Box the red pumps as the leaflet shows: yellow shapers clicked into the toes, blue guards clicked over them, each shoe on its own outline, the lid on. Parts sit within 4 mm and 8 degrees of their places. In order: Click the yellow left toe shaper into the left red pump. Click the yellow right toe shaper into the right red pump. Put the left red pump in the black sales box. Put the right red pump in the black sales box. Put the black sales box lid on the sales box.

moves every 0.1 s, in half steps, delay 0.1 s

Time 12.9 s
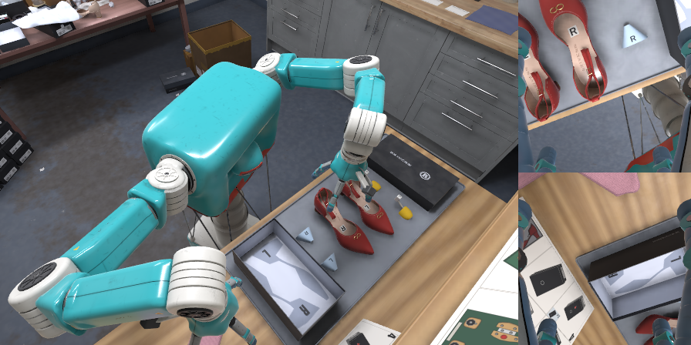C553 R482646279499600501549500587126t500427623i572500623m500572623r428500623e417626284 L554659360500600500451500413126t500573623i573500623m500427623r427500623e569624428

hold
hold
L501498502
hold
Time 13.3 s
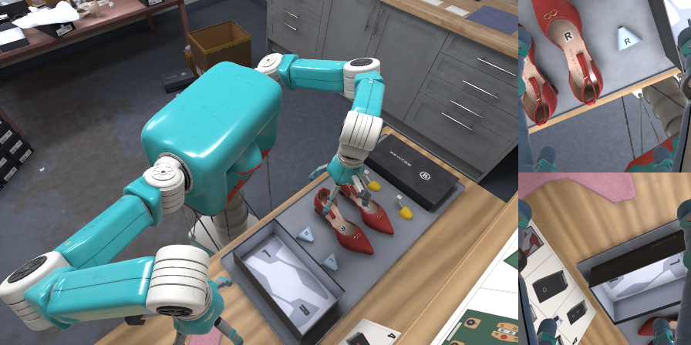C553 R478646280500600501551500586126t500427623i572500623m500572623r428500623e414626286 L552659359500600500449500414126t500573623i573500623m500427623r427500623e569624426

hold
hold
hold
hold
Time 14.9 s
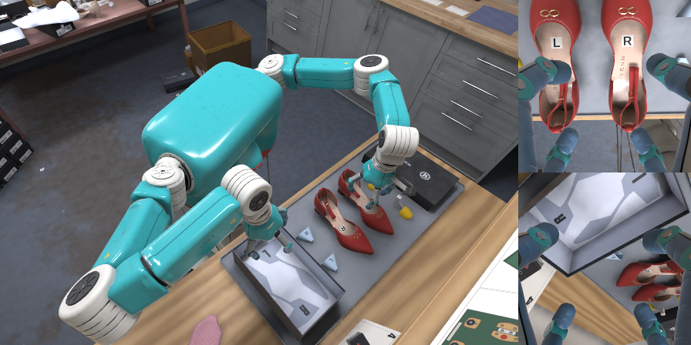C553 R511662330525597503563481575086t500447623i547500623m500547623r453500623e445625280 L580677371499600504494503400070t500546624i538500624m500462624r462500624e581631441

R555526584503510486500i504500500m500504500r496500500 L547530518502478499500t500490500i487500500m500513500r513500500
R554524586503510486500 L546528520502478500500t500488500i494500500m500506500r506500500
R554522588503508486500 L546526522502478500500t500487500i494500500m500506500r506500500
R554524586503508486500 L546528520502476500500t500487499i496500499m500504499r504500499
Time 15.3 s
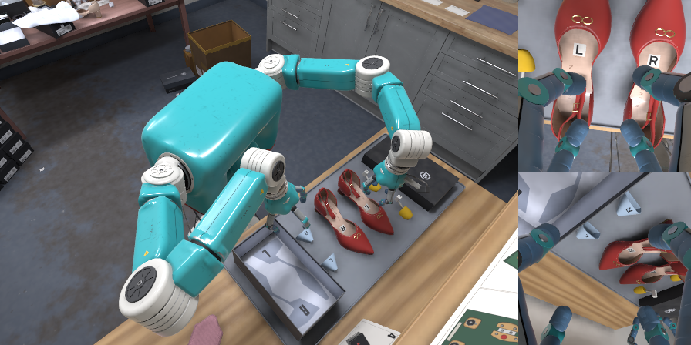C553 R523668349534594503566474571088t500449623i550500623m500550623r450500623e468624285 L591684375498600505511505401047t500533624i528500624m500472624r472500624e583635444

R552524586504510485500 L548528521500476498500t500492497i485500495m500515495r515500495
R552524586503510486500 L548528521500478498500t500497500i498500500m500502500r502500500
R552522586503508486500 L546526520502478500500t500493497i490500496m500510496r510500496
R554522586503508486500e583500569 L546528520502476500500t500484494i481500490m500519490r519500490
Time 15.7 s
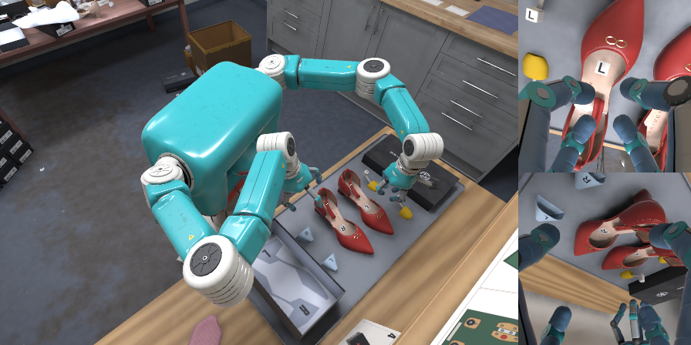C553 R535674367544590502567466565088t500449623i551500623m500551623r449500623e489625297 L602691380497600506529506404031t500524622i520500622m500480622r480500622e585639447

R554524586503510486500 L546528520502476500500t500499500i499500500m500501500r501500500
R552524586503510486500 L546528520502478499500t500505503i509500504m500491504r491500504
R555528582503508488500 L547528518502478499500
R558536573502506490500 L545528518502478500500t500504502
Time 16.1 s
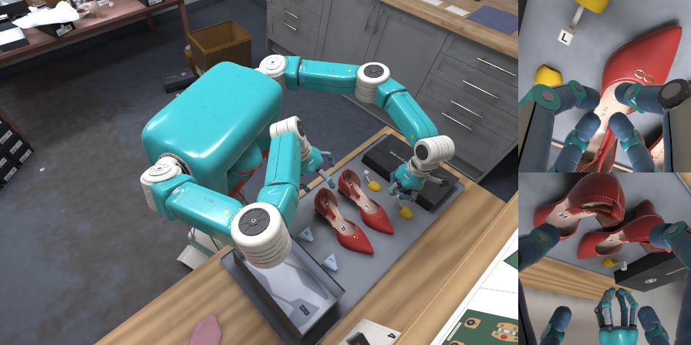C553 R548680386552586500568458560088t500449623i551500623m500551623r449500623e505626315 L612698384496600507545508411029t500523623i520500622m500480622r480500622e586643447

R561544561502504492500 L546528520500478500500
R565552554 L548528521500476498500
R567558546 L546528520502476499500
R562558539 L541526519502480500500
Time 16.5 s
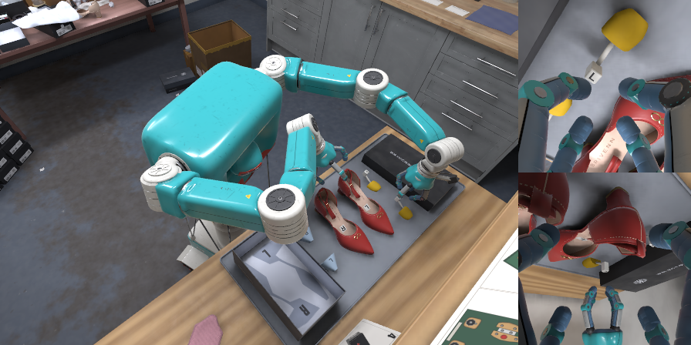C553 R562692398555584500568456558088t500449623i551500623m500551623r449500623e515635329 L623705389494600507560509421033t500524623i523500623m500477623r477500623e585648445

R540534523 L526514511500488500500
R513510507
hold
hold
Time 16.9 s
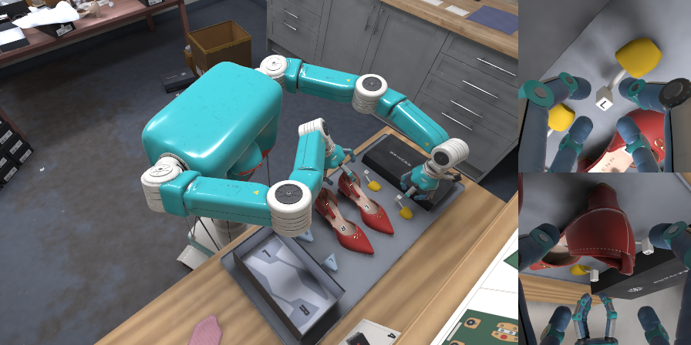C553 R567697401555584500568455559088t500449623i551500623m500551623r449500623e517639333 L626707390494600507564509424034t500524623i523500623m500477623r477500623e585650443

hold
hold
R496494501 L498494501
hold
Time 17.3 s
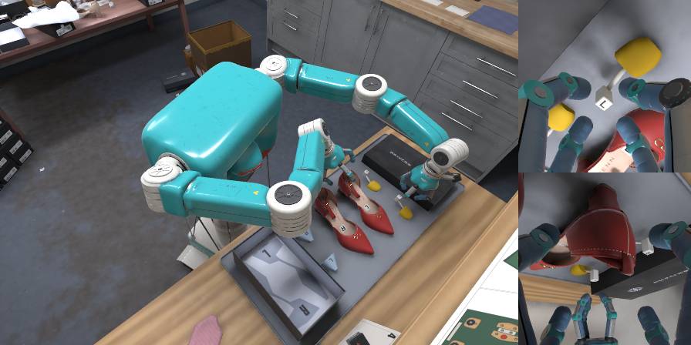C553 R567697401555584500568455559088t500449623i551500623m500551623r449500623e517639333 L626707390494600507564509424034t500524623i523500623m500477623r477500623e585650444

R498494501
hold
L498496501
hold
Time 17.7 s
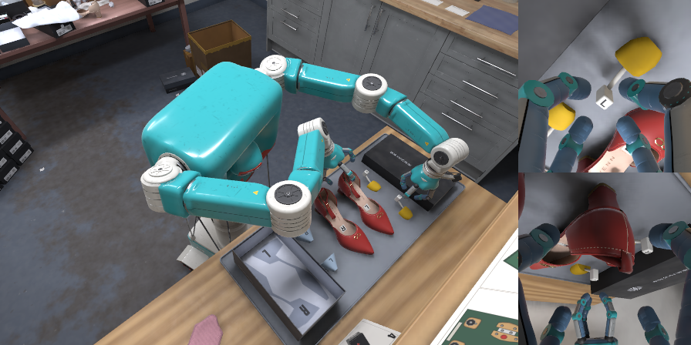C553 R567696401555584500568455559088t500449623i551500623m500551623r449500623e517639333 L626707390494600507564509424034t500524623i523500623m500477623r477500623e585650444

R506510501 L491504502
R518534503e506518510 L479516503
R526548503e507524512 L474526506502500499500t500498499i497500499m500503499r503500499
R529546501e506530510 L478526507t500491497i488500495m500512495r512500495
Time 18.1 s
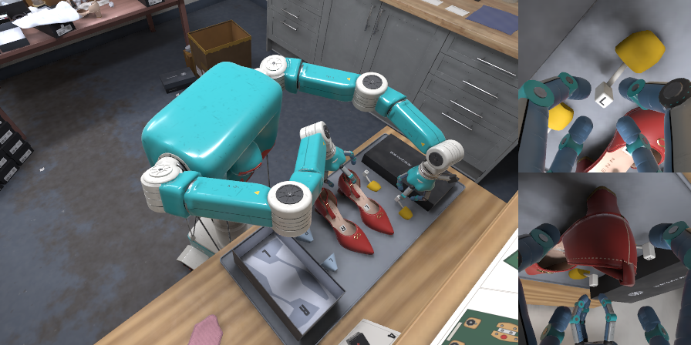C553 R571703401555584500568455559088t500449623i551500623m500551623r449500623e518642335 L623710391494600507564509424033t500524623i523500623m500477623r477500623e586651447

R527540501 L483524504t500498499i497500499m500503499r503500499
R527538501 L491524504t500492497i488500495m500512495r512500495
R518528501 L498516501t500501502i503500503m500497503r497500503
R508510500 Lt500497499i495500498m500505498r505500498
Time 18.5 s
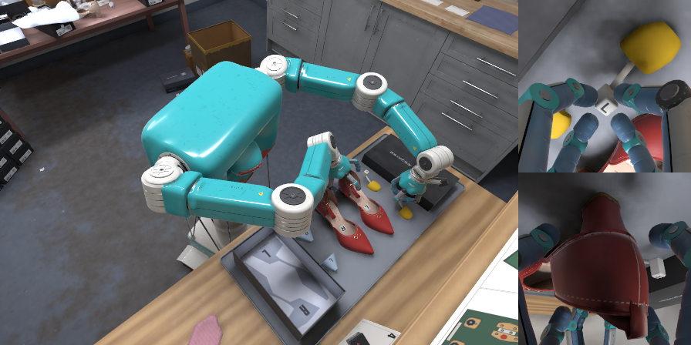C553 R576711401555584500568456559088t500449623i551500623m500551623r449500623e519648337 L621716391495600508564509424017t500517621i514500620m500486620r486500620e587653449

L498498501t500503502i506500503m500494503r494500503
hold
R498498501t500506500i495500500m500495500r505500500 Lt500499502i500500503m500500503r500500503
Lt500497501i498500501m500502501r502500501
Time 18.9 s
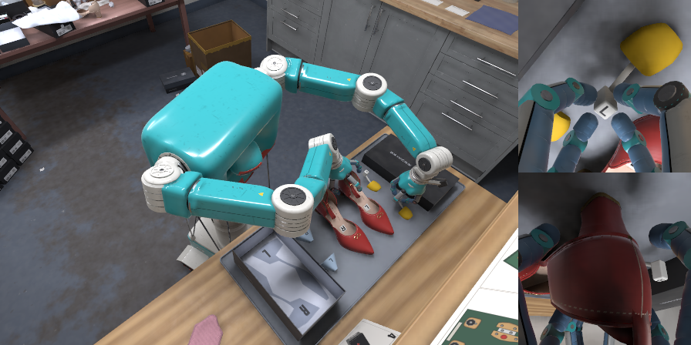C553 R577712401555584500567455559086t500450623i550500623m500550623r450500623e519648337 L621716391495600508564509424024t500519623i518500623m500482623r482500623e587653449

Lt500496500i496500500m500504500r504500500
Rt500503500i495500500m500495500r505500500 Lt500495500i494500500m500506500r506500500
Rt500504500i495500500m500495500r505500500 Lt500495500
Rt500504500i495500500m500495500r505500500 Lt500495500i495500500m500505500r505500500
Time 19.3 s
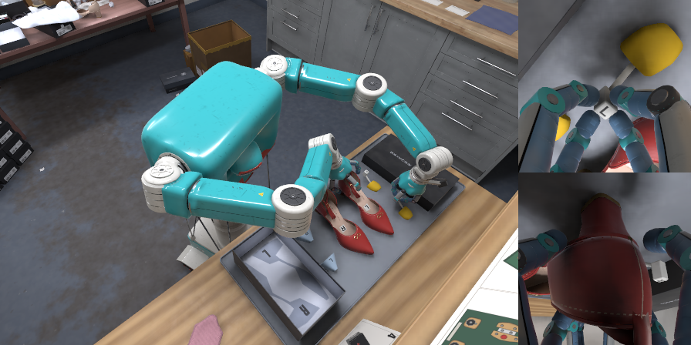C553 R576712401555584500568455559075t500456623i544500623m500544623r456500623e519648337 L621716391495600508564509424013t500513623i513500624m500487624r487500624e587653449

Rt500505500i495500500m500495500r505500500 Lt500495500
Rt500500499i495500500m500495500r505500500 Lt500493496i488500494m500512494r512500494
Rt500499500i495500500m500495500r505500500 Lt500486491i478500486m500522486r522500486
Ri495500500m500500499r505500500 Lt500481486i471500478m500529478r529500478
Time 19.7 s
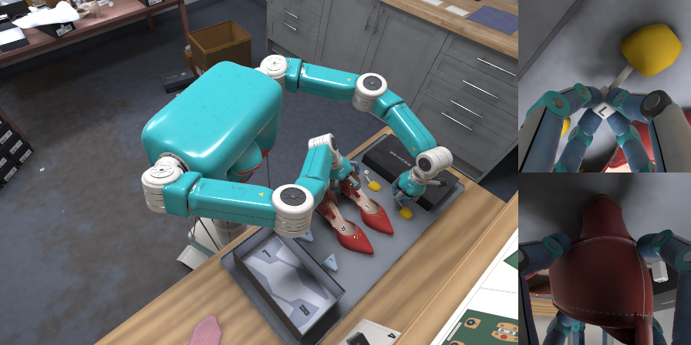C553 R576712401555584500568455559069t500457623i539500623m500540623r461500623e519648337 L621716391495600508564509424009t500511623i511500623m500489623r489500623e587653449

Ri499500500r505500500 Li472500479r528500479
Rm500501500r505500500 Li473500480m500527480r527500480
Ri501500500r505500500 Lt500483488
Rr506500500
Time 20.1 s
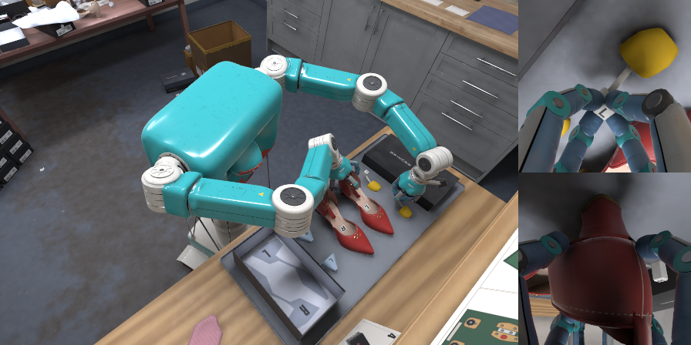C553 R576712401555584500568455559071t500457623i539500623m500541623r467500623e519648337 L621716391495600508564509424007t500510622i510500623m500490623r490500623e587653449

Rr505500500
Rr505500500
Rr503500500
Rt500507499i490500498m500490498r510500497
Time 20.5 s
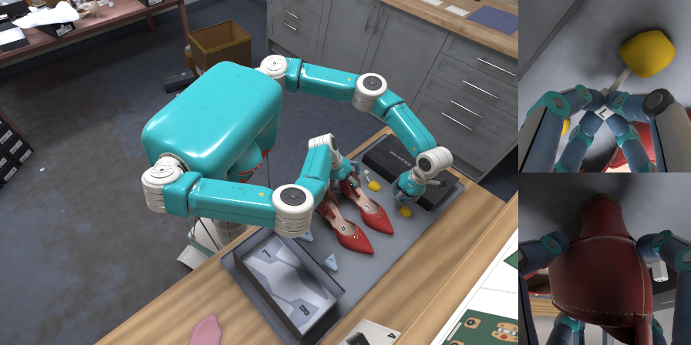C553 R577712401555584500568455559071t500457623i540500624m500541623r470500624e519648337 L621716391495600508564509424007t500510622i510500622m500490622r490500622e587653449

hold
Rt500507499i489500498m500490499r510500497
Rt500507499i488500498m500489498r512500496
Rt500508499i487500497m500488498r513500495
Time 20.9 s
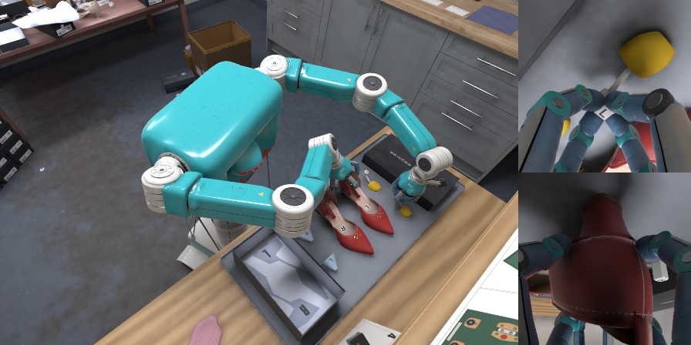C553 R577712401555584500568455559066t500459623i538500623m500539623r471500623e519648337 L621716391495600508564509424006t500510622i510500622m500490622r490500622e587653449

Rt500509499i486500497m500487498r515500495
Rt500510498i484500496m500485497r516500494 L498478500
Rt500511498i483500496m500484496r517500493 L498448500
Rt500512498i482500496m500483496r519500493 L489428501501500502500
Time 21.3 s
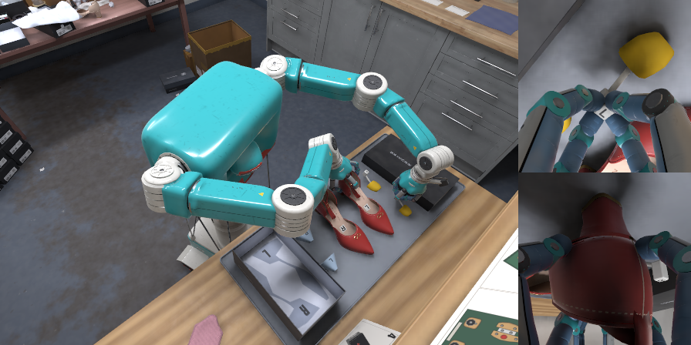C553 R577712401555584500568456559065t500459623i538500623m500539623r471500623e519648337 L621711391495600508564509424006t500510622i510500622m500490622r490500622e587650449

Rt500513497i480500495m500481495r520500492 L474426506505500505500
Rt500514497i479500494m500480495r521500492 L450434508510498509500
Rt500515497i478500494m500479494r522500491 L426442514517498513500
Rt500515496i476500493m500477493r523500490 L411454510519500515500
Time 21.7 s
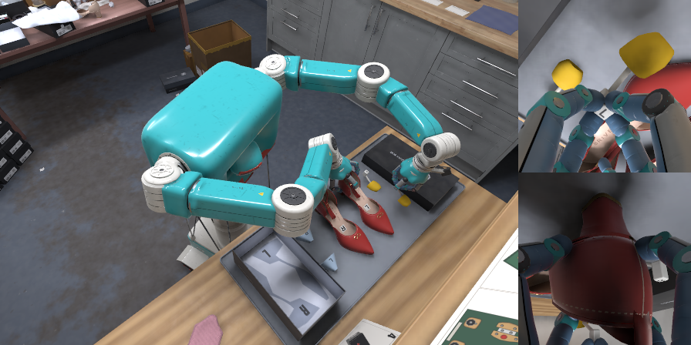C553 R576712401555584500568456559065t500460623i538500623m500538623r471500623e519648337 L610697393488598515564519426006t500510622i510500622m500490622r490500622e587643451

Rt500516496i475500492m499476493r525500489 L408468503519500515500
Rt500517495i474500491m499475492r526500488 L413490492517500515500
Rt500518495i473500491m499474491r527500487 L421514478512500511500
Rt500519495i472500490m499473490r528500486 L442520475506500508500
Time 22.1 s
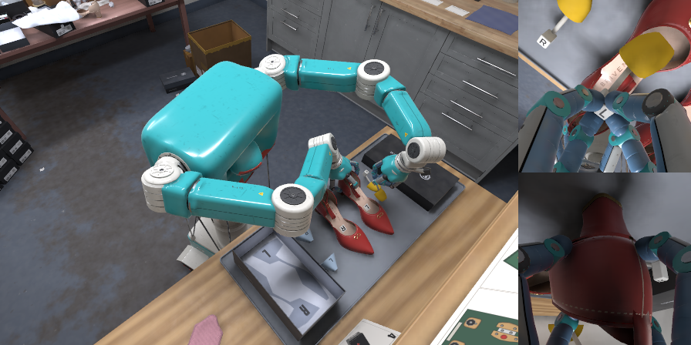C553 R576712401555584500568456559064t500460623i538500623m500538623r471500623e519648337 L592695391478594526562534429006t500510622i510500622m500490622r490500622e585642447

Rt500520495i470500490m499471490r529500486 L472510487
Rt500521494i469500489m499470489r530500485
L500498502500498500500
hold
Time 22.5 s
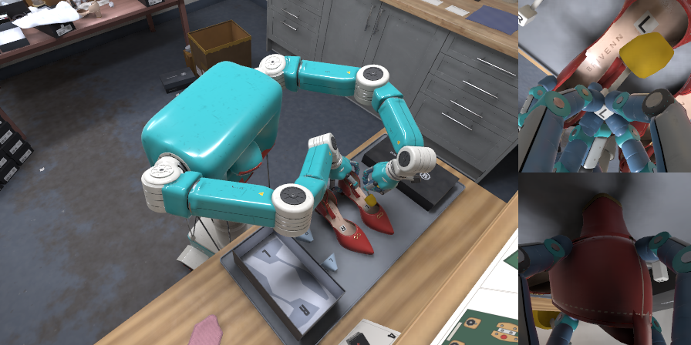C553 R576712401555584500568456559064t500460623i537500623m500538623r471500623e519648337 L588697389477593527561536430006t500510622i510500622m500490622r490500622e585643445

L500498502500500500500
hold
L500500500
L501518496504500501500
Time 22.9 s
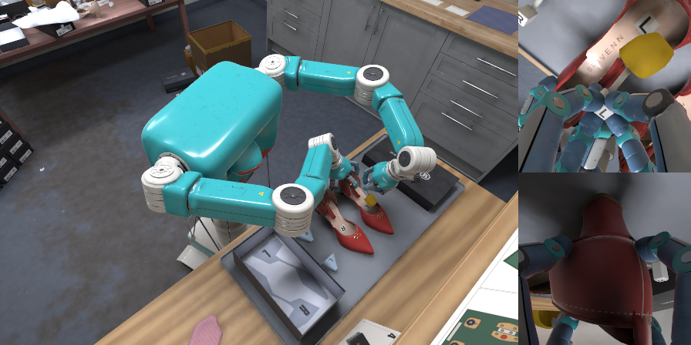C553 R576712401555584500568456559064t500460623i537500623m500538623r471500623e519648337 L589697389477593527561536430006t500510622i510500622m500490622r490500622e585643445

Rm499470489 L504538491507500504500
Rm499470489 L509544488505500503500
Rm499470489 L512538486t500484490i475499482r525499482
Rm499470489 L512530486494500492500
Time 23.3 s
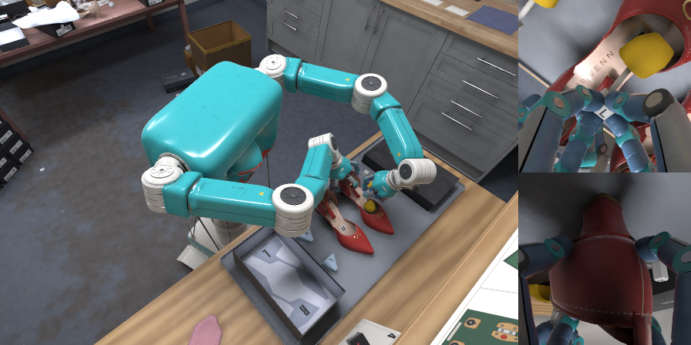C553 R576712401555584499568456559064t500460623i537500623m500538623r472500623e519648337 L591706387475592531561540431006t500510622i510500622m500490622r490500622e583649439

Rm498470489 L510526486485500486500
Rm498470489 L511520488480500482500
Rm498470489 L511516488476500479500
Rm498470489 L510514486473500477500
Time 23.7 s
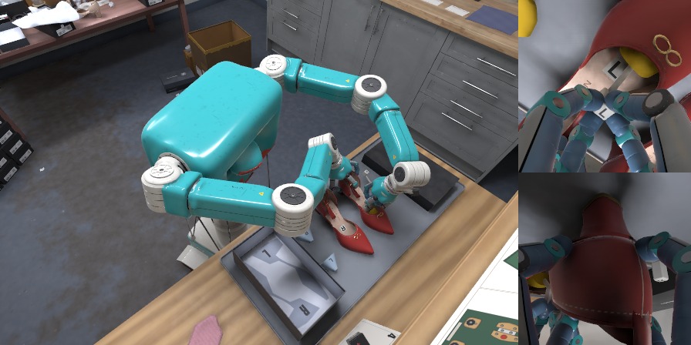C553 R576712401555584500568456559064t500460623i537500623m500538623r472500623e519648337 L594711383487598518564522427007t500510622i510500622m500490622r490500622e585649444

Rm498470489 L510514486472500478500
Rm498470489 L512510486478500482500
R498498501m498470489 L512504485483500485500
R495498505m498470489 L510502486490500491500
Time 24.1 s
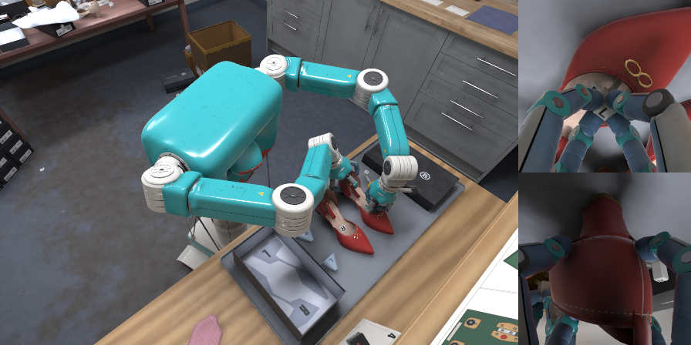C553 R576712401555584499568456559064t500460623i537500623m500538623r472500623e519648337 L597714380501600501566500425008t500511622i510500623m500490622r490500623e587649450

R494498509m498470489 L511500488
R491498512m498470489 L512496486
R488498515i470500489m498470489 L512494485
R482498520i471500489m498470489 L515496481497500497500t500483488i473500480r527500480
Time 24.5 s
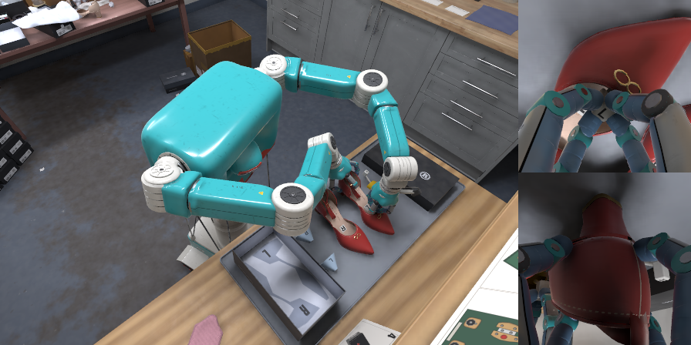C553 R576712401556583498568456559064t500460623i536500623m500538623r471500623e519648338 L598715378502600501566500425008t500510622i510500623m500488623r490500623e586650448

R481498524m497470489 L517498482
R481498524 L515498483
R487500519 L511498488
R490500514 L505498495
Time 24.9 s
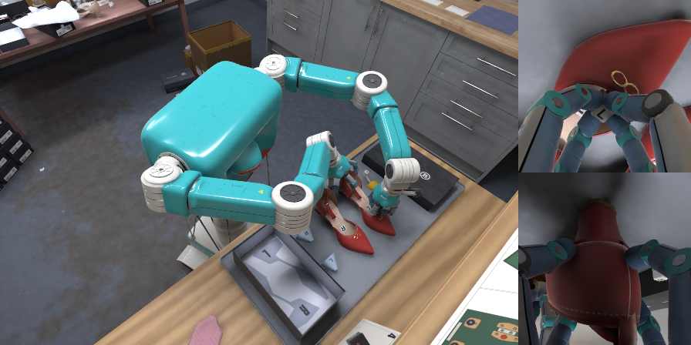C553 R576711402556583497568456558060t500463622i528500622m500537623r469500624e519648339 L599715377502600501566499425008t500509622i511500623m500488623r490500622e586650447

R496500507 L500498502
R499500504 L494498507
R502500500 L491496510
R502502499 L492496508t500482488i473500481m500526482r526500481
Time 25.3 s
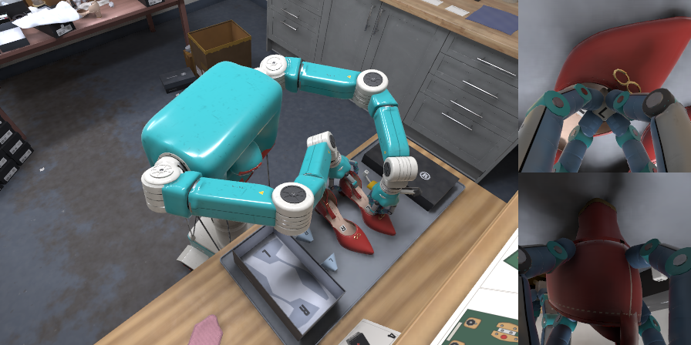C553 R576711402555583498568456559060t500463622i530500622m500537623r470500623e519648338 L598715378503600499566497425008t500511622i511500623m500490622r490500623e587650450

Ri477500490r531500486
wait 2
R502500500t500509498i488500496m500485496r516500495 L495494503t500490495i485500492m500514493r515500492
R500498502t500501500i499500500m500499500r501500500 L498496501t500499500i499500500m500501500r501500500
Rt500498500i501500500m500501500r499500500 Lt500502500i501500500m500499500r499500500
Rt500497500i503500500m500503500r497500500 Lt500503499i502500499m500498499r498500499
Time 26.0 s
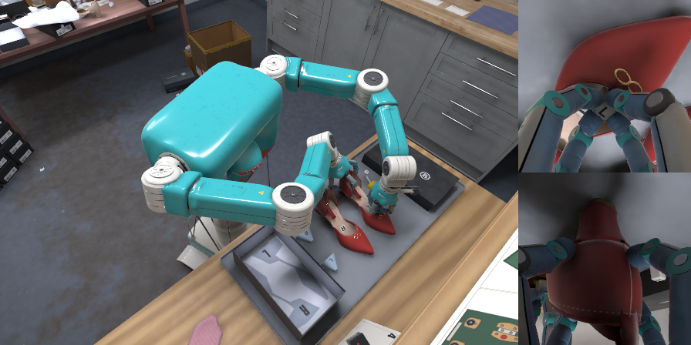C553 R576711402555583499568456559063t500462622i530500622m500538623r469500623e519648338 L598715379503600499566497425010t500512623i512500624m500488623r488500623e587650450

R498496500t500497500i504500500m500503500r496500500 Lt500503499i503500499m500497499r497500499
Rt500492500i512500500m500507500r488500500 Lt500508500i509500500m500492500r491500500
Rt500488501i517500501m500512500r481500500 Lt500509501i512500500m500490501r489500501
Rt500492501i515500501m500510500r484500500 Li509500500
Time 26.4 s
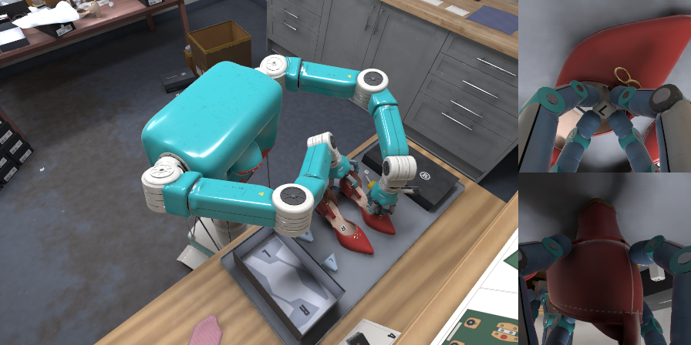C553 R576711402555584500568455559073t500456622i537500622m500543624r462500623e519648337 L598715379503600499566497425021t500518622i517500623m500484623r483500623e587650450

Rr490500500 Li505500500r495500500
Ri505500500 Li501500500m500497500
Rr499500500 Lt500501500
R496492501 L500492502
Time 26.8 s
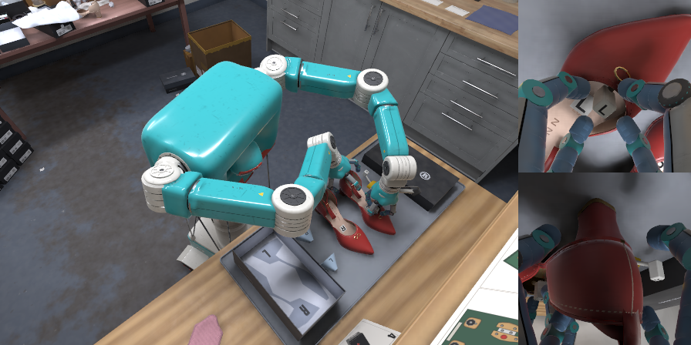C553 R576711402555584500568455559087t500450623i550500623m500551624r449500623e519648337 L598715379503600499566497425033t500523623i524500623m500477623r477500623e587650450

R479468501 L500470502
R459440500e494458484 L499446504
R449426497e488448481 L501448521502500500500
R446428492e486450476 L503466544503502503500e507476537
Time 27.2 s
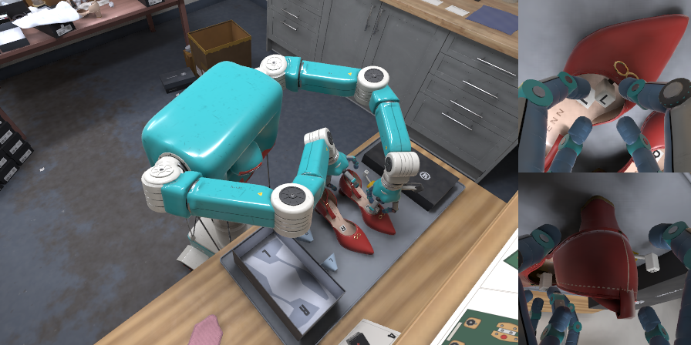C553 R570702402555583500567455559088t500450623i550500623m500551623r449500623e517640334 L598708379503600499566497425034t500524623i524500623m500476623r477500623e587645452

R440438476e479454462 L511484571505502505500
R435446456 L513494588505500505500
R431470445 L510504598507500506500
R434494442 L512502598506502508500
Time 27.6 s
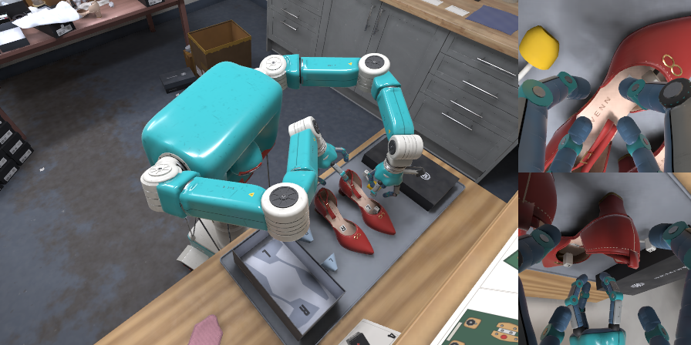C553 R557690395555583500568455559088t500450623i550500623m500551623r449500623e512632323 L600705396500600503565502424034t500524623i524500623m500476623r477500623e590643468

R439524439 L514504597506502508500
R445544442 L512502590507502506500
R466532464 L506500555
L501498519
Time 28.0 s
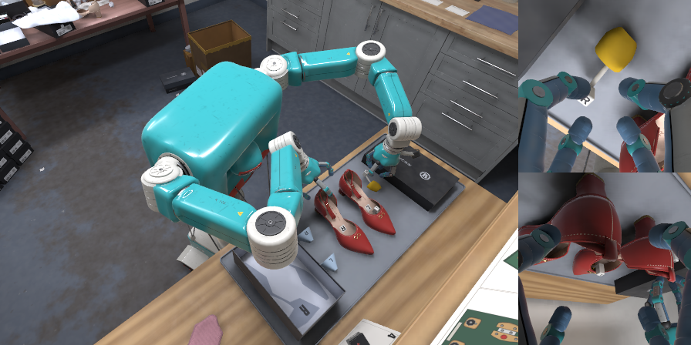C553 R544696382555584501568455558088t500450623i550500623m500551623r449500623e506636311 L603707416495600507564509424034t500524623i524500623m500476623r477500623e589642482

hold
hold
hold
hold
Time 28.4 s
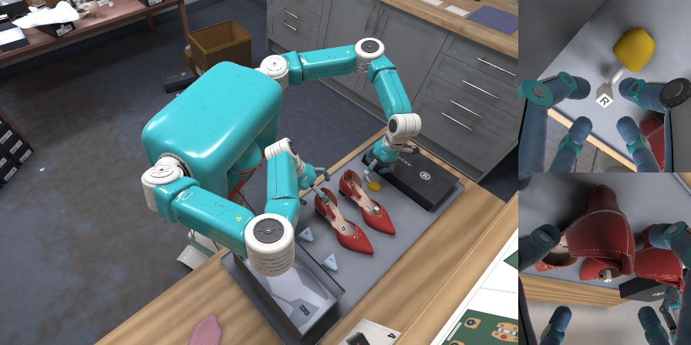C553 R544697382554584501568456558088t500450623i550500623m500551623r449500623e506636311 L603707416495600507564509424034t500524623i524500623m500476623r477500623e589642482

hold
hold
hold
R512520501 L487512503500498500500
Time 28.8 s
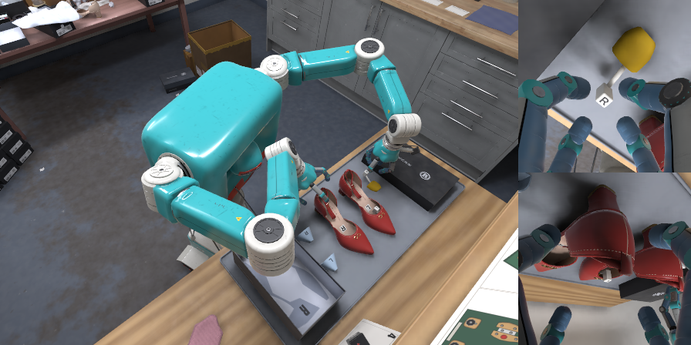C553 R544697382554584500568456558088t500450623i550500623m500551623r449500623e506636311 L603707416495600507564509424034t500524623i524500623m500476623r477500623e589642482

R527542501 L476526504t500496500i496500500m500504500r504500500
R531548500 L478530505t500497499i496500499m500505499r505500499
R529544501 L483526504t500490496i486500494m500514494r514500494
R527538501e508524508 L487524503t500497499i496500499m500505499r504500499
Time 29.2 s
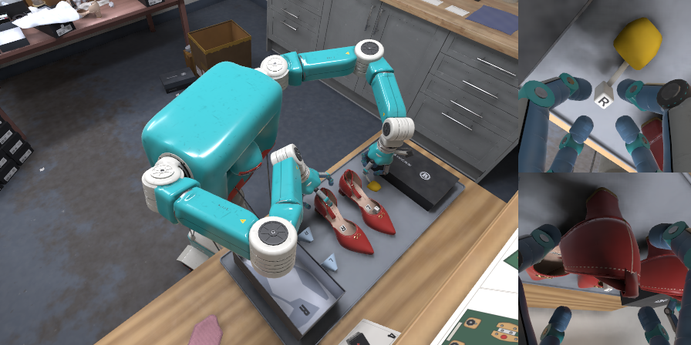C553 R550706382554584500568456559088t500450623i550500623m500551623r449500623e508644312 L599712417494600507565509424028t500521623i521500623m500480623r480500623e589645483

R522534502 L495522503t500491497i488500495m500512495r511500495
R514520502 L497512503t500502501i502500501m500499501r499500501
Lt500504502i505500503m500494503r494500503
Li508500504m500491504r492500504
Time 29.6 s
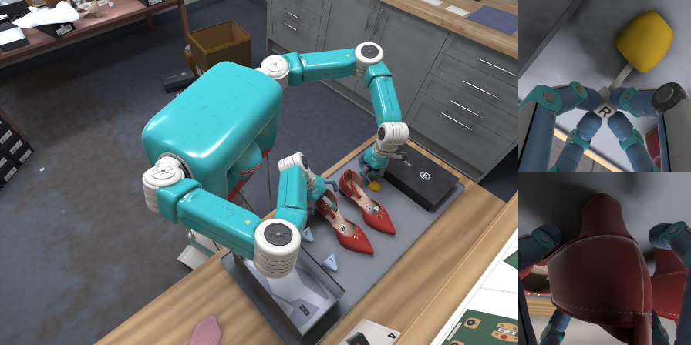C553 R554712382554584500568456559088t500450623i550500623m500551623r449500623e509647314 L598716417494600507564509424015t500515621i514500620m500487620r487500620e590647483

Rt500504500i496500500m500497500r504500500 Lt500499502i502500503m500499503r498500503
Rt500505500i495500500m500496500 L500498500i497500501m500503501r503500501
Rr505500500 Lt500495500i495500500m500506500r505500500
Rt500503500i495500500m500496500r505500500 Lt500494500i494500500m500507500r506500500
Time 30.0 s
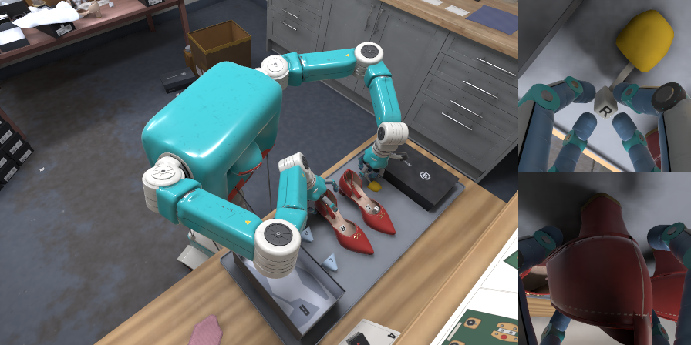C553 R554712382555584501568456559082t500453623i547500623m500549623r452500623e509647314 L598716417494600507565509424020t500517623i517500624m500484624r483500624e590647483

Rt500504500i495500500m500495500r505500500 Lt500495500i494500500m500506500r506500500
Rt500504500i495500500r505500500 Lt500495500i494500500m500506500r506500500
Rt500504500i495500500m500495500r505500500 Lt500499500i494500500m500502499r506500500
Rt500500499i495500500m500495500r505500500 Lt500495497i492500496m500510495r508500496
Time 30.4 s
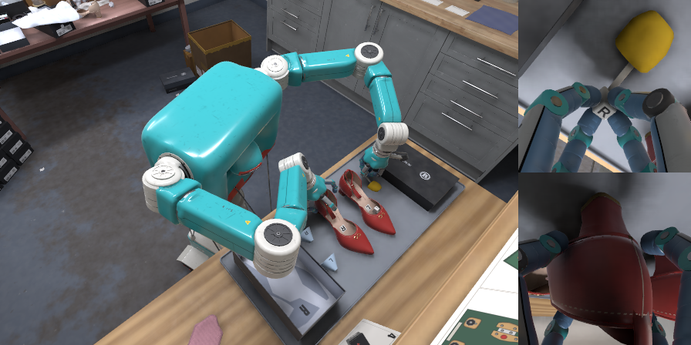C553 R554712382555584500568456559074t500457623i542500623m500544623r457500623e509647314 L598716417494600507565509424011t500512624i513500624m500488625r488500624e590647483

Rt500499500i495500500m500495500r505500500 Lt500487492i482500488m500521487r518500488
Ri495500500m500495500r505500500 Lt500481487i473500479m500529479r527500479
Ri500500499m500495500r505500500 Lt500480487i472500479m500530478r528500479
Ri501500500m500499500r505500500 Lt500481488i473500480m500529479r527500480
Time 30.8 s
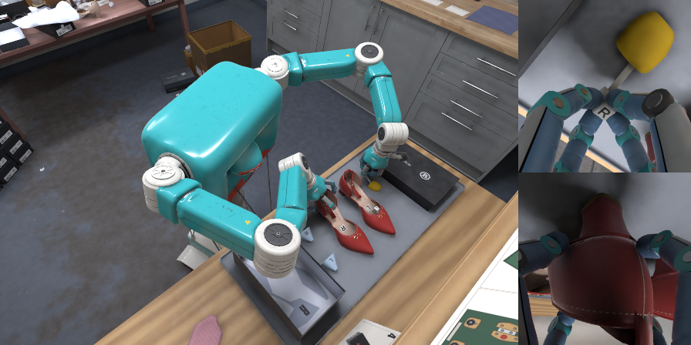C553 R554712382555584501568456559070t500456623i539500623m500540624r463500623e509647314 L598716417494600507565509424008t500511622i511500623m500489623r490500623e590647483

Rr506500500
Rr506500500
Rr506500500
Rr506500500
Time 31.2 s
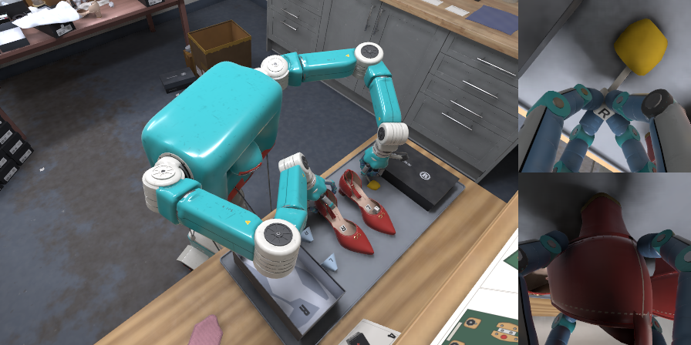C553 R554712382555584500568456559070t500456623i541500623m500540624r468500624e509647314 L598716417494600507565509424006t500510622i510500623m500490623r490500623e590647483

Rt500505499i494500499m500493498r506500498
Rt500513497i481500495m500481495r517500493
Rt500521495i471500491m500471490r527500487
Rt500522494i469500489m500469488r530500485
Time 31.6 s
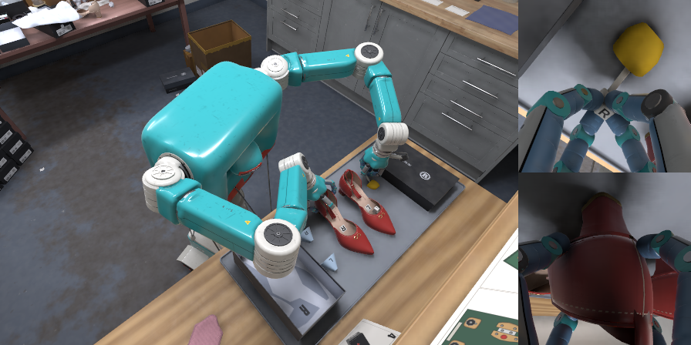C553 R554712382555584500568456559065t500459623i539500623m500538623r470500623e509646314 L598716417494600507565509424006t500510622i510500623m500491623r490500623e590647483

Rt500521495m500470489
hold
hold
L503468497
